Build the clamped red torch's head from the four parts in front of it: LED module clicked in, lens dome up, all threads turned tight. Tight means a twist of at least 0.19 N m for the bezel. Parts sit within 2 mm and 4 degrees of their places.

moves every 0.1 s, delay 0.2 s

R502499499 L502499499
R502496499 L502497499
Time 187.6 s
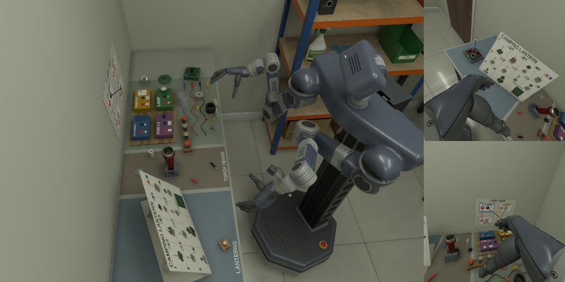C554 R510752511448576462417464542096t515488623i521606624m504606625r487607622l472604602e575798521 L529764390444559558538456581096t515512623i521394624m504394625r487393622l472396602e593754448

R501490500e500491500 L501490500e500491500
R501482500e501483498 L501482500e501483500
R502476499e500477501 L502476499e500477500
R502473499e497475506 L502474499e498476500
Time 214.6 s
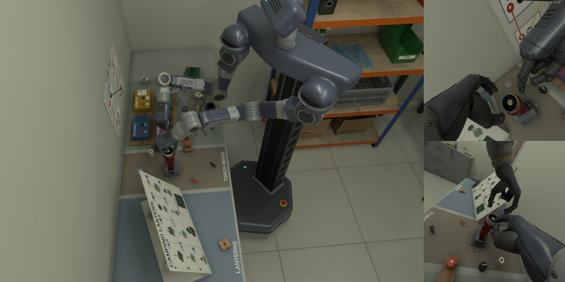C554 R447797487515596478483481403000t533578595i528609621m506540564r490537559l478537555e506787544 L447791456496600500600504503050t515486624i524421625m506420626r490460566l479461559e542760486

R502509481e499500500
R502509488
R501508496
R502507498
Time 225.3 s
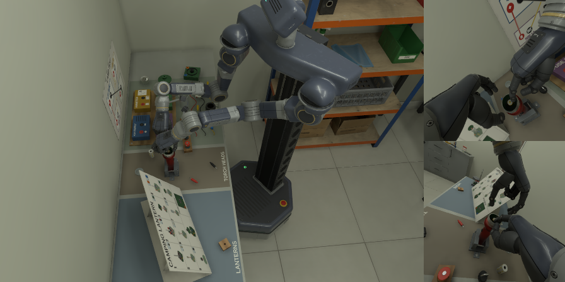C554 R447803479515596478483481403000t533578595i529610621m506540564r490537559l478537555e506787543 L447791456496600500600504503050t515486624i524421625m506420626r490460566l479461559e542761486

hold
hold
R501500499
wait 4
R502499499
hold
hold
hold
R501499499i500500501
hold
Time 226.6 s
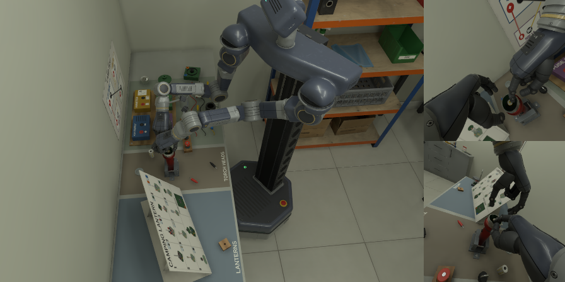C554 R447803479515596478483481403000t533578595i529609621m506540564r490537559l478537555e506787543 L447791456496600500600504503050t515486624i524421625m506420626r490460566l479461559e542761486

Ri501501500
R502500499i501502499
Ri500501500
Ri500502499
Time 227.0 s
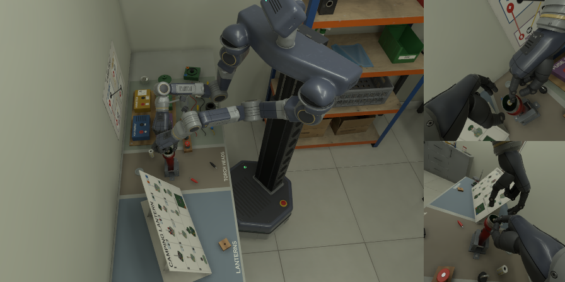C554 R447803479515596478483481403000t533578595i529609622m506540564r490537559l478537555e506787543 L447791456496600500600504503050t515486624i524421625m506420626r490460566l479461559e542761486

hold
R501498501i500500499
R501492503i500501499
R501487508
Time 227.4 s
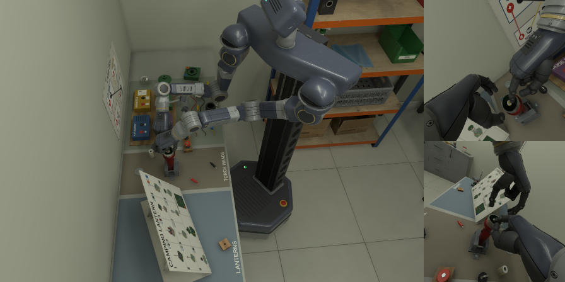C554 R447803479515596478483481403000t533578595i529610621m506540564r490537559l478537555e506787543 L447791456496600500600504503050t515486624i524421625m506420626r490460566l479461559e542761486

R503487516i500500501
R504489520i500499501
R503491517
R502494512
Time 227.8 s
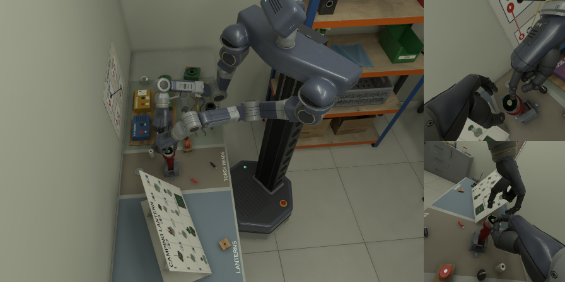C554 R447799484515596478483481403000t533578595i529611621m506540564r490537559l478537555e506787544 L447791456496600500600504503050t515486624i524421625m506420626r490460566l479461559e542761486

hold
R501499501
hold
hold
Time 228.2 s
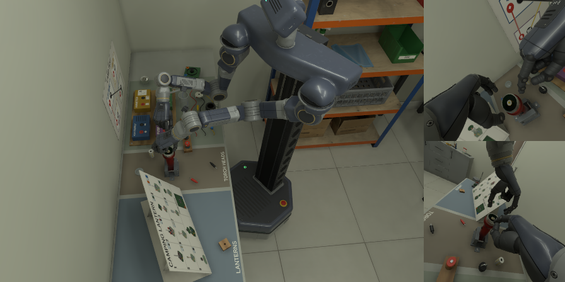C554 R447797488515596478483481403000t533578595i529610622m506540564r490537559l478537555e506787545 L447791456496600500600504503050t515486624i524421625m506420626r490460566l479461559e542761486

Rt500499501
Rt500488512i497500500m500500501
Rt495460529i492498502m500501504r500500501
Rt490432530i491497502m501501506r500502505l500501501
Rt486427516i492496502m501502508r500501505l501501504
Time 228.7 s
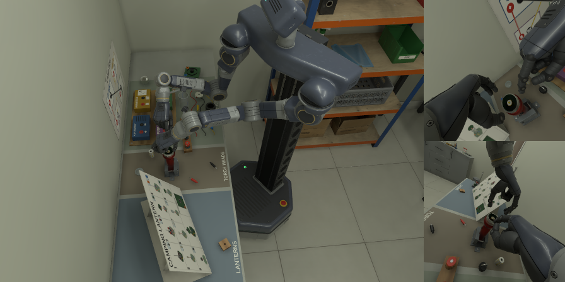C554 R447797488515596478483481403000t532565608i525610622m505540565r490537559l478537555e506787545 L447791456496600500600504503050t515486624i524421625m506420626r490460566l479461559e542761486

Rt486447501i493497501
Rt491471495m500502504r500500502
Rm500502502r500501501
Rr500501501l500501501
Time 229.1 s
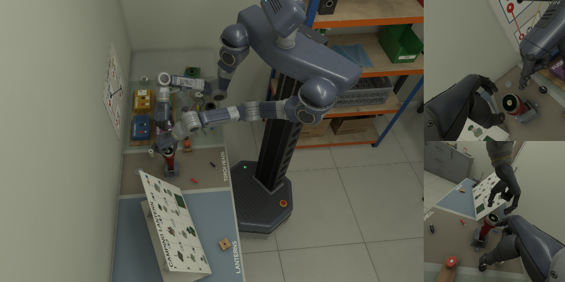C554 R447797488515596478483481403066t516492624i516605624m506542573r490538564l479538559e506787545 L447791456496600500600504503050t515486624i524421625m506420626r490460566l479461559e542761486

R502499500500501500500t500509501i500494501r500502502
R502499500500504499500t500511501i500488501r500501502 L502498498
R501499502500507498500t500513501i500488501 L502497496
R499500504500511496500t499512500i500493499 L502497495
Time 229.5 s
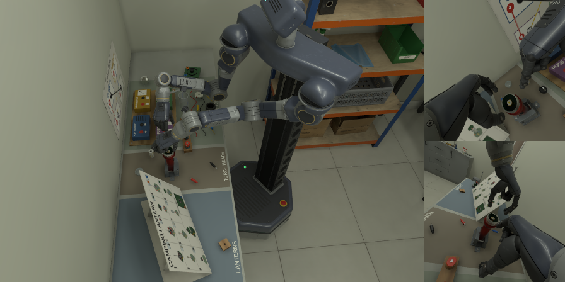C554 R447797488515596478482481404063t515493624i515599626m506544574r490540565l479539559e507787544 L447791456496600500600504503050t515486624i524421625m506420626r490460566l479461559e542760486

R498500507500515496500t499510500i500493499 L502497495500500499500
R497500511500517496500t500508500i500495500r500500499 L502496494
R496500515500518495500t500501500i500499500r499500500 L502495492
R494500519500518495500t500505500i500495500 L502495490
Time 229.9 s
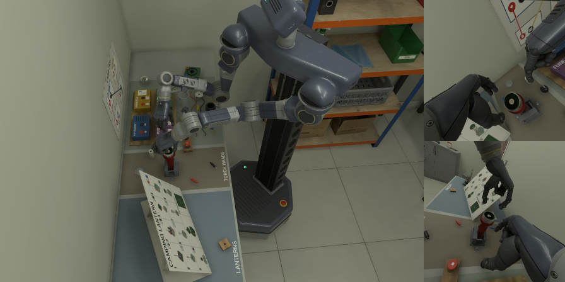C554 R446797491516595475463483409043t515507624i515587625m506544574r490540566l479539560e512789541 L447789453497600500600503503050t515486624i524421625m506420626r490460566l479461559e541760485

R492501522500518495500t501517498i501482498m500500498r500500498l500500498 L502496489
R491502526500518495500t500501500i500499500m499500500r501500500l501500500 L503495488
R490503530500517496500t500495500m500500501e505500501 L503494487
R489503532500517496500r500500501l500500501e503500503 L503494486
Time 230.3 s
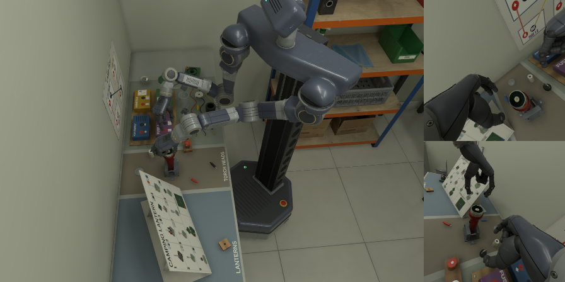C554 R442798501516594469435487425025t515519624i515575625m506544573r490540565l479539559e516790539 L448787448497600500600503503050t515486624i524421625m506420626r490460566l479461559e539759483

R488503535500518496500e501500502 L503494486
R487503538500518497500e500499503 L502493485
R486504540499518497500 L502492485
R485505542499519497500 L503493484500500499500
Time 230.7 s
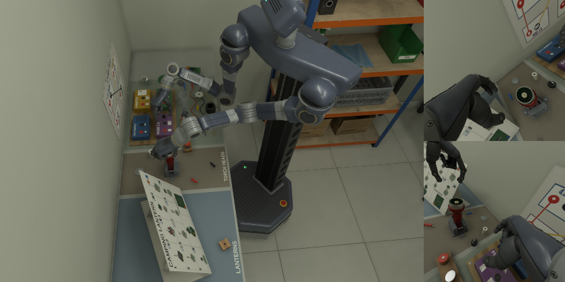C554 R437799514513593465418491443039t515509624i515584626m506544575r490540566l479539560e517790540 L448785443497600500600503503050t515486624i524421625m506420626r490460566l479461559e537758481

R485506544500519497500 L504493484
R485506545500518497500e492499505 L503492484e492493495
R484507546499518498500 L503491485
R483508546499518498500 L503492484
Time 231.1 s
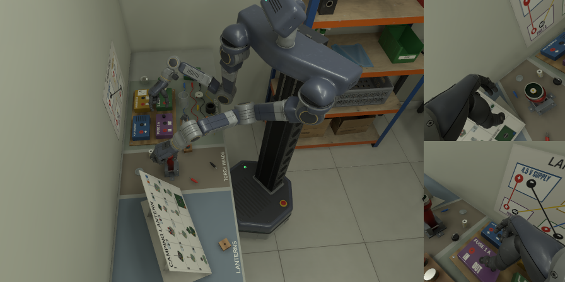C554 R428802536507592461404495472040t515509624i515584626m506544575r490540566l478539560e515789542 L449782435498600500600502503050t515486624i524421625m506420626r490460566l479461559e533756478

R484508548499519498500 L503492484
R484508548499519498500 L503492485
R484509548500518499500 L503492485
R484509548500518499500e487495508 L503492485
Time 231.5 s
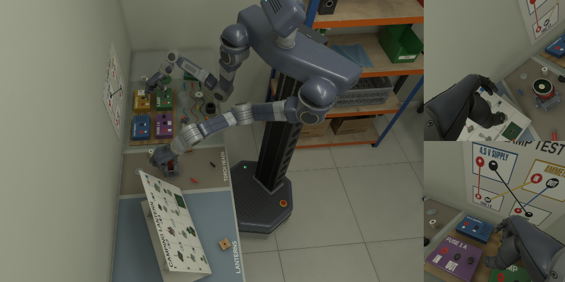C554 R421806554500591458400498497040t515509624i515584626m506544575r490540566l478539560e511788547 L450779429498600500600502503050t515486624i524421625m506420626r490460566l479461559e530754475

R484510547499519499500e487495508 L503491485
R484511545499519500500e489495511 L503491484
R485511545500519500500 L503491484500500499500
R486511544500519500500 L503491485
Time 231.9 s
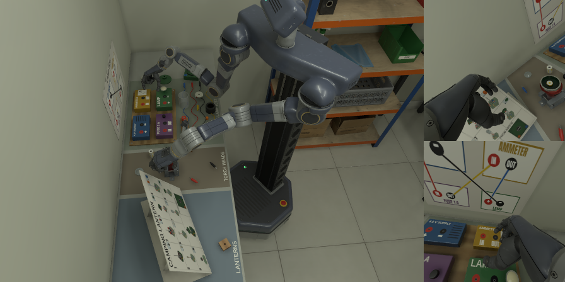C554 R411811578488590458404500528040t515509624i515584626m506544575r490540566l478539560e505785552 L450775421498600500600502503050t515486624i524421625m506420626r490460566l479461559e527751470

R487512541500519501500 L503491485
R488512539500519501500 L504493486
R488512537500519501500 L503493486
R489512533500519501500 L503492487
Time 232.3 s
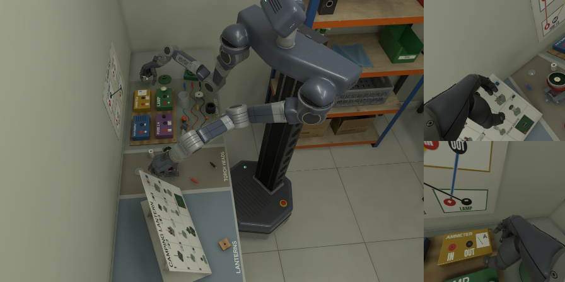C554 R404817597476589462416501554040t515509624i515584626m506544575r490540566l478539560e500782556 L451772415499600500600501503050t515486624i524421625m506420626r490460566l479461559e524749466

R490513530501519501500 L503493488
R491513527501519501500 L503495489e495492494
R493513522500519502500 L503496490
R494512519501519502500 L502497492
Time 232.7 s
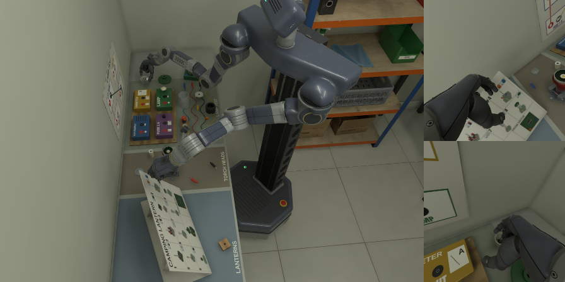C554 R399823611465589470435500576040t515509624i515584626m506544575r490540566l478539560e495779558 L452769409499600500600501503050t515486624i524421625m506420626r490460566l479461559e522746463

R496512514501518502500 L502499493
R498511509501517502500 L502499494
R499509504501515502500 L503500495500500499500
R500506502501511502500 L502500496
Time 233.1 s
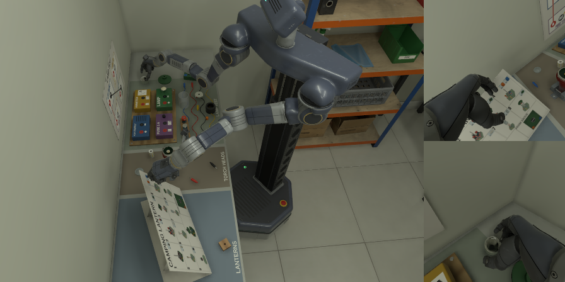C554 R396828619456588481458499591040t515509624i515584626m506544575r490540566l478539560e492779556 L452768406499600500600501503050t515486624i524421625m506420626r490460566l479461559e522745460

R501503500501506501500 L502500497
hold
R502499500500501500500
hold
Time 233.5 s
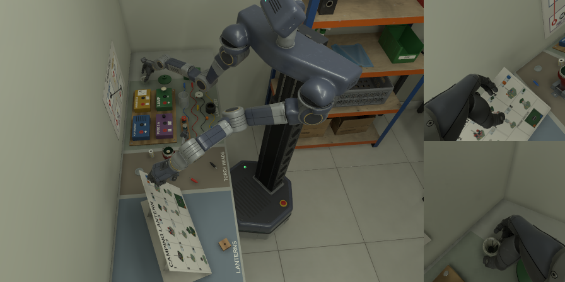C554 R395830619453587487468497595040t515509624i515584626m506544575r490540566l478539560e492779554 L452769405500600500600500503050t515486624i524421625m506420626r490460566l479461559e521745459

hold
R500503501
R500508503
R500510502
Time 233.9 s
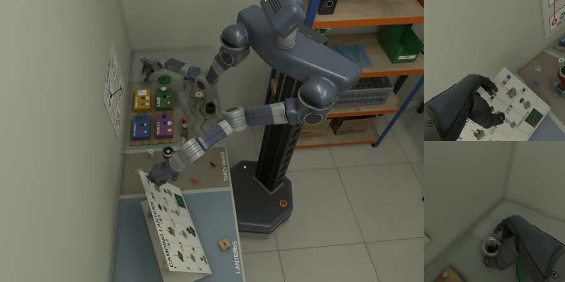C554 R395831619453587487469497595040t515509624i515584626m506544575r490540566l478539560e491779554 L452769405500600500600500503050t515486624i524421625m506420626r490460566l479461559e521745459

R501510501
R501509500
R502507500
R502503500
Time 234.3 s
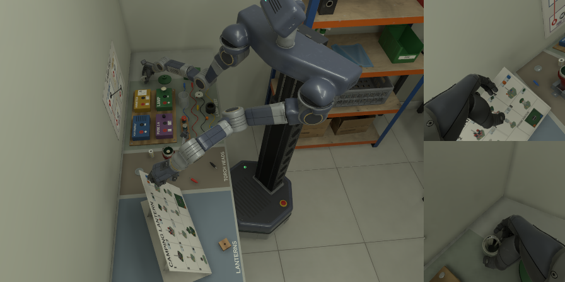C554 R395836620453587487469497595040t515509624i515584626m506544575r490540566l478539560e490778555 L452769405500600500600500503050t515486624i524421625m506420626r490460566l479461559e521745459

hold
R501499500
hold
Rt500505500i500497500
Rt500506500i500496500
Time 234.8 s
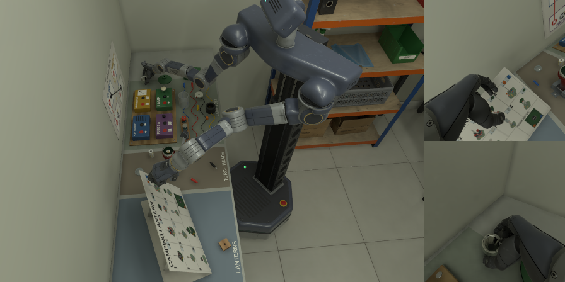C554 R395837620453587487469497595040t515509624i515584626m506544575r490540566l478539560e490778556 L452769405500600500600500503050t515486624i524421625m506420626r490460566l479461559e521745459

Ri500496500
Rt500504500i500495500
Rt500503500i500495500
Rt500503500i500495500
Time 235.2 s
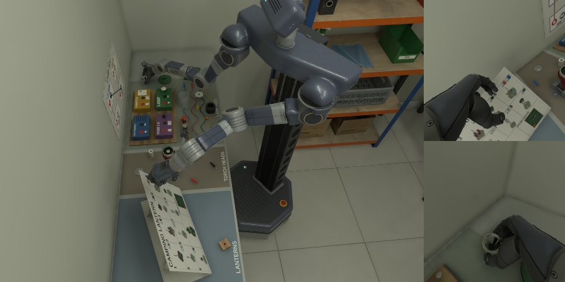C554 R395837620453587487469497595032t515515624i515580626m506544575r490540566l478539560e490778556 L452769405500600500600500503050t515486624i524421625m506420626r490460566l479461559e521745459

Rt500504500i500499500
Ri500495499m500500499
Rt501509499i501490499m500500497r500500498l501500498
Rt501513497i502484497r500500497
Rt501514498i502486498m500500497l501501497
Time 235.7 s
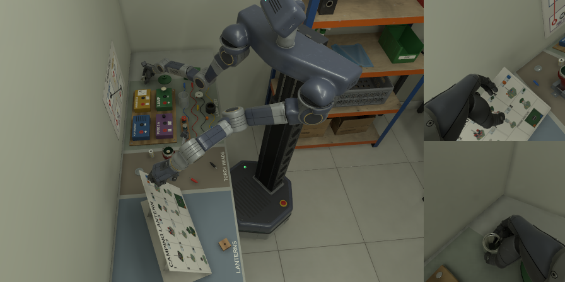C554 R395837620453587487469497595029t515517625i515577625m506544574r490540566l478539559e490778556 L452769405500600500600500503050t515486624i524421625m506420626r490460566l479461559e521745459

Rt501515497i501485497m500500497r500500497
Rm500500497r500500497l501500498
Rm500500497r500500497l500500498
Rm500500497r500500497l500500498
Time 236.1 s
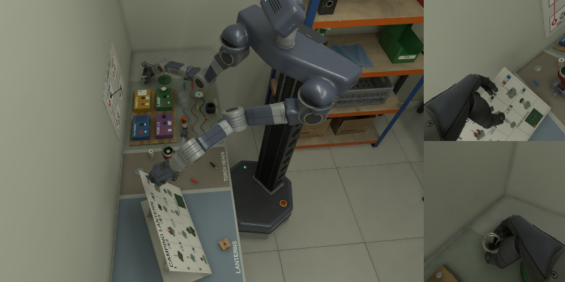C554 R395837620453587487469497595027t515517624i515575625m506544569r490540562l479540556e490778556 L452769405500600500600500503050t515486624i524421625m506420626r490460566l479461559e521745459

R501498499
R502492499m500500497r500501497l500501498
R502485500499499500500
R502480499499494500500m500500497l500501498
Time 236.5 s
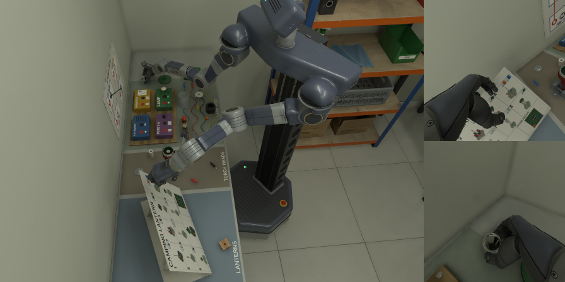C554 R395836620453587487468498595027t515517624i514575625m506544566r490540558l479540553e490778555 L452769405500600500600500503050t515486624i524421625m506420626r490460566l479461559e521745459

R502478495500489500500e508501507
R505477488500485500500m500501498r499501499l500501499e512503505
R507475480500483500500e513505501
R509476470500481500500
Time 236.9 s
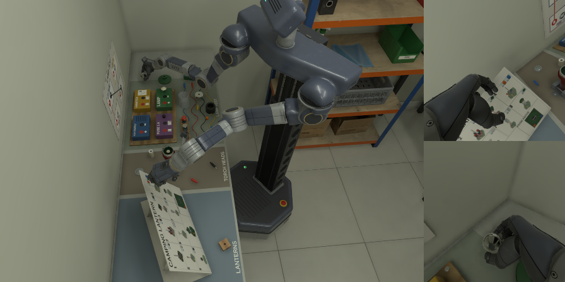C554 R396827617456587480455498589027t515517624i514575625m507544563r490541557l478541552e494779557 L452769405500600500600500503050t515486624i524421625m506420626r490460566l479461559e521745459

R511478463500481500500r500502499l500500499
R513481457499482500500
R514483453499482499500
R514485451499483499500
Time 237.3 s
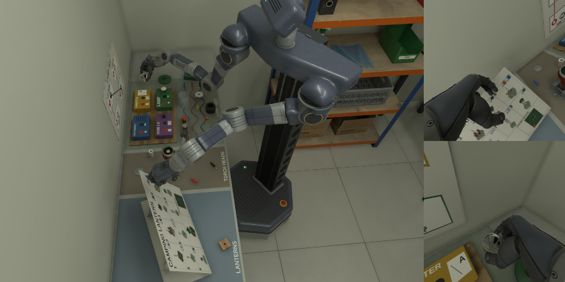C554 R401817598464587467430498571028t515517624i514575625m506545563r490543556l478542551e501783553 L452769405500600500600500503050t515486624i524421625m506420626r490460566l479461559e521745459

R514486451499484500500
R515487450500484500500
R515487450500485500500
R515488449499486500500
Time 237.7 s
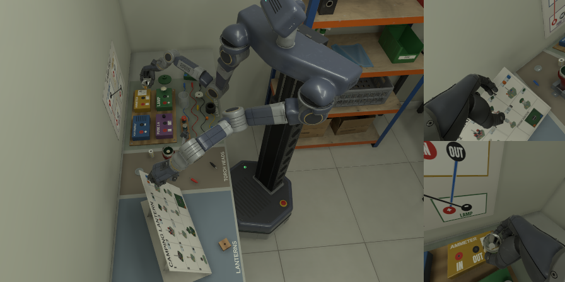C554 R407812579473588461416498555028t515517624i514575625m506545563r490543556l478542551e508787546 L452769405500600500600500503050t515486624i524421625m506420626r490460566l479461559e521745459

R515489449499486500500
R515489450499486499500
R515489450499486499500
R515489450499486500500
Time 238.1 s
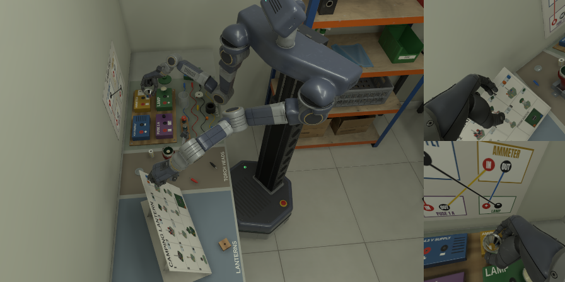C554 R414806554483588455406499533028t515517624i514575625m506545563r490543556l478542551e513789539 L452769405500600500600500503050t515486624i524421625m506420626r490460566l479461559e521745459

R515489449499486500500
R515488450500487500500
R515488450500487500500
R515488450499486500500t500515498
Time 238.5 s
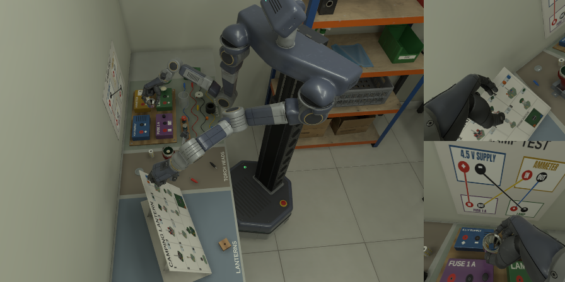C554 R421802531492588453401499513028t515517624i514575625m506545563r490543556l478542551e518790534 L452769405500600500600500503050t515486624i524421625m506420626r490460566l479461559e521745460

R514488450499486500500
R514488450499486500500
R515488450499485500500
R515488449499484500500e493499507
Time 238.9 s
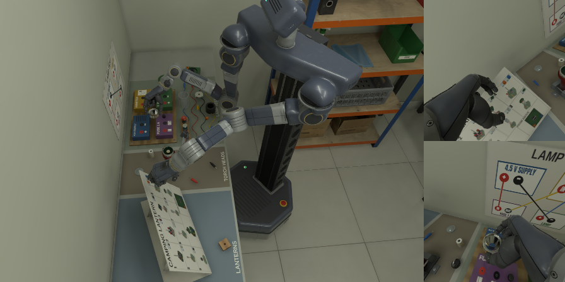C554 R427797509503587451400499491028t514517624i514575625m506545563r490543556l478542551e520790533 L452769405500600500600500503050t515486624i524421625m506420626r490460566l479461559e521745460

R514487450500484500500e488499510
R514487452500484500500
R514488451499482500500
R513489455499481500500
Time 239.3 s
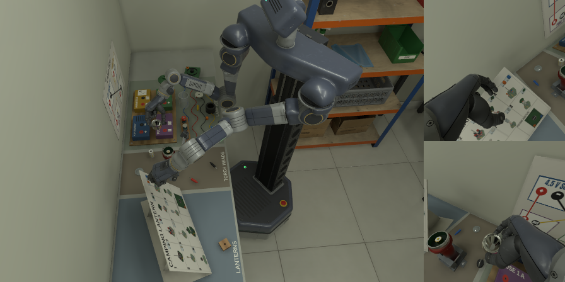C554 R434791487515587454406499467028t514517624i514575625m506545563r490543556l478542551e515790536 L452769405500600500600500503050t515486624i524421625m506420626r490460566l479461559e521745460

R512490460499481501500
R510493467499482501500
R508495473499482500500
R505498481499483500500
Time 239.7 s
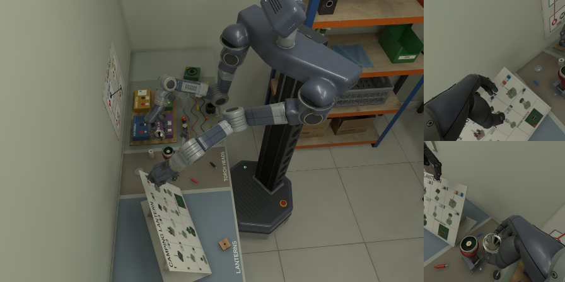C554 R439788470528587459419498441028t514517624i514575625m506545563r490543556l478542551e504788538 L452769405500600500600500503050t515486624i524421625m506420626r490460566l479461559e521745460

R503500488499485500500
R503501494499489500500
R502501498500493500500
hold
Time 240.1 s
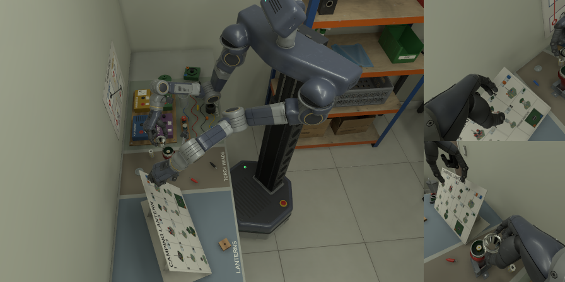C554 R440789466535587465432498427028t514517624i514575625m506545563r490543556l478542551e495785539 L452769405500600500600500503050t515486624i524421625m506420626r490460566l479461559e521745460

hold
R507502496
R512505492
R516506489
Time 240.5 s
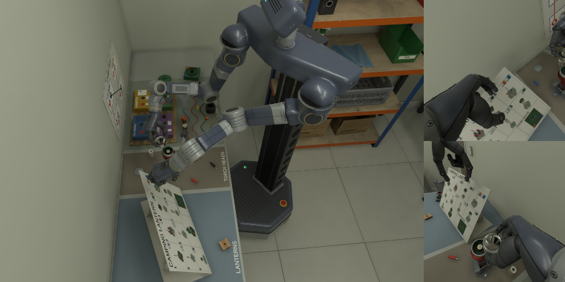C554 R441789465536587466434498425028t514517624i514575625m506545563r490543556l478542551e495785539 L452769405500600500600500503050t515486624i524421625m506420626r490460566l479461559e521745460

R517506489
R513507493
R507507497
R503507499e502501503
